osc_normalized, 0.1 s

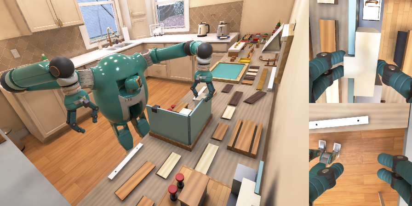R 402 -361 279, 1 0 -100, 25 -97 0, 45, tips 0 -32 145, 12 31 147, -12 31 146. L 550 180 207, 2 -8 -100, -97 -26 0, 36, tips 0 27 145, 12 -27 147, -12 -27 147. Base. Camera 994 -436 639, -71 49 -51, 63 77 -13

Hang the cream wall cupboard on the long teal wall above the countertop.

[0.000, 0.000, 0.000, 0.000, 0.000, 0.000, 0.27, 0.000, 0.000, 0.000, 0.000, 0.000, 0.000, 0.000, 0.000, 0.000, 0.000, -0.002, -0.012, 0.029, 0.010, 0.000, 0.66, 0.000, 0.000, 0.000, 0.000, 0.000, 0.000, 0.000, 0.000, 0.000, 0.000, 0.000, 0.000]
